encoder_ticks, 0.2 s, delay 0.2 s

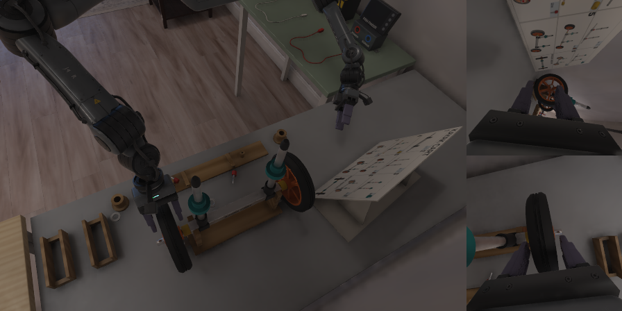R joints 89 65 -109 90 -49 -12 -65, 572 -451 184, 41 -2 -91, -5 -100 0, 60. L joints -3 44 -17 91 -27 18 -57, 515 253 117, 67 -69 -27, 24 -14 96, 44. Torso joints 575. Base. Camera 853 -444 885, -45 30 -84, 49 87 4
3059,2793,809,3074,1495,1917,1311,60,2009,2549,1856,3078,1745,2254,1402,44,575,0,0,2048

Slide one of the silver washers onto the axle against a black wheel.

3099,2837,831,3138,1433,1909,1327,60,1936,2555,1847,3200,1808,2128,1342,44,575,0,0,2048
